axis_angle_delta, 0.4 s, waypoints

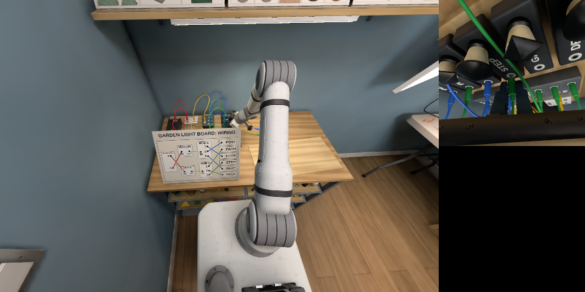R 668 54 71, 28 57 -77, -90 43 -1, 11. Base. Camera -3 144 772, 59 -4 -80, -7 -100 0

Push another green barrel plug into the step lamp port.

position: -0.1 -0.1 -1.9; rotation: -0.82 0.31 0.48 0.2; gripper: 0.0
base: 0.0 0.0 0.0
